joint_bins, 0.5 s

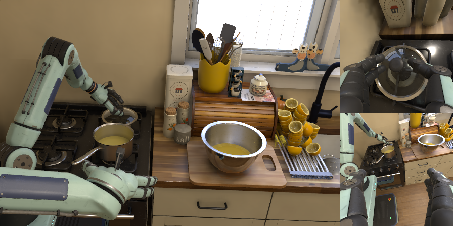R joints -20 0 -10 111 18 79 -13, 442 -37 382, 2 85 -53, 97 -16 -21, 152, tips 0 -92 177, 15 90 178, -15 90 178. L joints 43 22 -44 100 68 54 -55, 353 836 82, 65 29 -70, 24 -96 -17, 58, tips 0 41 176, 15 -39 178, -15 -39 178. Torso joints 516. Camera 526 -840 1060, 4 86 -51, 100 -1 6

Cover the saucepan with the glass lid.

128 128 128 128 128 128 128 255 128 128 128 128 128 128 128 128 128 128 129 128 128 129 128 127 92 128 125 129 128 128 128 128 130 129 128
